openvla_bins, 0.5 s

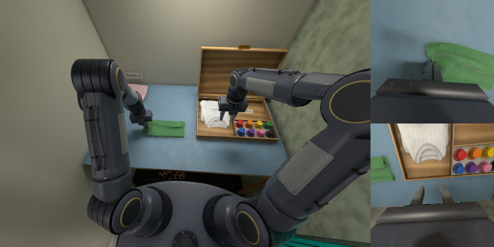R 198 -27 661, 0 57 82, 100 5 -3, 41. L -231 18 825, 5 57 82, 99 -12 2, 3. Base. Head 5 55. Camera 709, 0 -57 -82

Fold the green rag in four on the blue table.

128 128 128 128 128 128 95 149 109 99 130 124 131 0 128 128 128 128 128
